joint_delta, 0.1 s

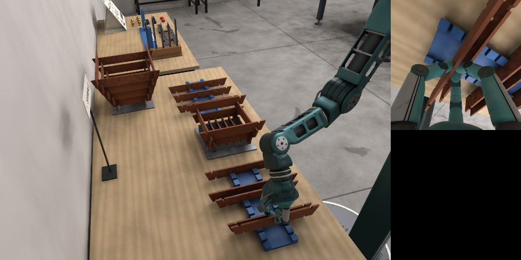R joints -83 26 58 40 -73 100, 65 465 80, 0 1 -100, 91 -42 0, 1, tips 0 -14 152, 6 3 150, -5 3 151. Torso joints 793. Base. Camera -222 966 851, 63 -47 -62, -63 -78 -5

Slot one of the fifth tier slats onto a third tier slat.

R531446689478409606524t500525485i474485478m528483475 B500500500
